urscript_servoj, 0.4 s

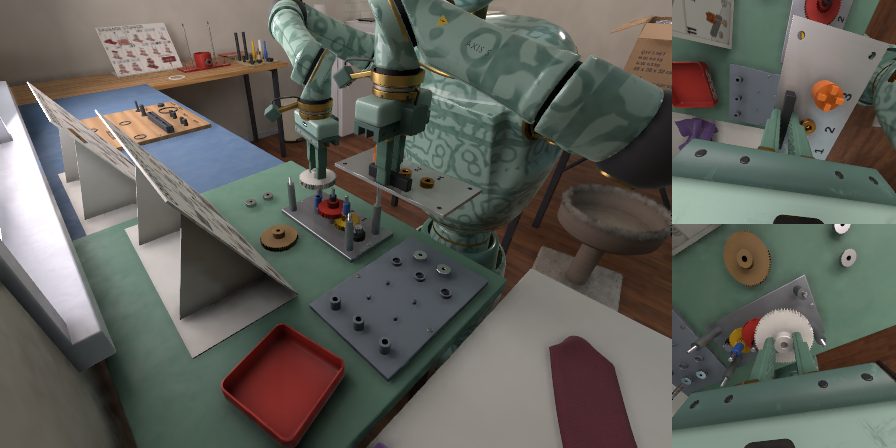R joints 133 23 -109 108 -96 91 -126, 475 -70 122, 1 0 -100, -5 -100 0, 25. L joints 121 38 -77 109 158 -135 -136, 474 158 213, 0 0 -100, -99 -16 0, 12. Torso joints 184. Base. Camera 791 510 461, -43 -68 -59, -84 53 -1
servoj([2.3282, 0.4093, -1.8967, 1.8916, -1.6692, 1.5857, -2.1909]) # right
rq_move(198) # right
servoj([2.1038, 0.6701, -1.3522, 1.8987, 2.7659, -2.3595, -2.3721]) # left
rq_move(228) # left
set_torso([0.184])
set_base([0.000, 0.000, 0.0000])

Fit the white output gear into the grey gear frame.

servoj([2.2849, 0.4112, -1.9142, 1.9053, -1.6986, 1.5447, -2.1593]) # right
rq_move(220) # right
servoj([2.1080, 0.6694, -1.3541, 1.8940, 2.7743, -2.3612, -2.3726]) # left
rq_move(255) # left
set_base([0.000, 0.000, -0.0003])
